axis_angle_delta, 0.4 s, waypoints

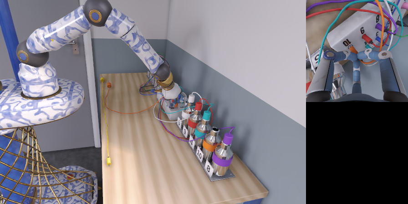R 691 -44 91, 50 34 -79, 68 41 61, 2, tips 0 -7 130, 9 4 132, -8 4 133. Base. Camera 319 -874 559, 25 85 -47, 97 -25 6

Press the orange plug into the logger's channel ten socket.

position: 0.0 0.0 -2.0; rotation: 0.07 0.94 0.32 0.1; gripper: 0.0; thumb: 0.0 0.1 -0.1; index: -0.7 -0.3 -0.5; middle: 0.7 -0.3 -0.5
base: 0.0 0.0 0.0
